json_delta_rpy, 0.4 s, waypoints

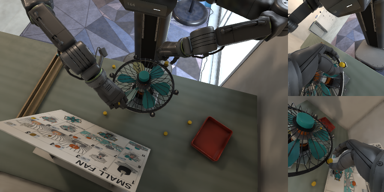R 574 15 169, 0 0 -100, 36 93 0, 29, tips 13 19 105, 20 60 105, 5 60 106, -8 34 55, -18 32 50. L 353 150 169, 0 -1 -100, 36 93 0, 29, tips 12 -19 104, 20 -60 105, 5 -60 105, -8 -34 56, -18 -33 50. Base. Camera 793 144 732, -42 -7 -90, -25 97 4

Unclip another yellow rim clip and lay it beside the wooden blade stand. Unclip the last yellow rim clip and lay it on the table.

{"right": {"position": {"x": 0.4, "y": -0.4, "z": -21.1}, "grip": 0.35, "thumb": {"thumb_x": 0.2, "thumb_y": 0.0, "thumb_z": 0.0}, "index": {"index_x": 0.0, "index_y": 0.1, "index_z": 0.0}, "middle": {"middle_x": 0.0, "middle_y": -0.1, "middle_z": 0.0}, "ring": {"ring_x": 0.0, "ring_y": 0.0, "ring_z": 0.2}, "little": {"little_x": 0.2, "little_y": 0.0, "little_z": 0.0}}, "left": {"position": {"x": 0.5, "y": 0.3, "z": -21.5}, "thumb": {"thumb_x": 0.2, "thumb_y": -0.3, "thumb_z": -0.3}, "index": {"index_x": 0.0, "index_y": -0.5, "index_z": -0.2}, "middle": {"middle_x": 0.0, "middle_y": -0.1, "middle_z": 0.0}, "little": {"little_x": 0.2, "little_y": 0.1, "little_z": 0.0}}, "base": {"forward": -0.1, "left": -0.1, "turn_left": 0.0}}
